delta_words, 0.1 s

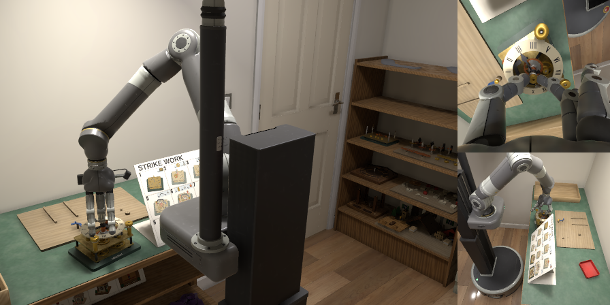R -404 704 1267, 0 100 0, 27 0 -96, 12, tips 0 -20 176, 30 103 173, 0 16 178, -30 95 176. Base. Camera 842, 1 35 94, 100 -3 0

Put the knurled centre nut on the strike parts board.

R right 0 tipnear 1 ccw 17 tipright 1 close 12t500509496i500505497m500487495r500500500 B500500500
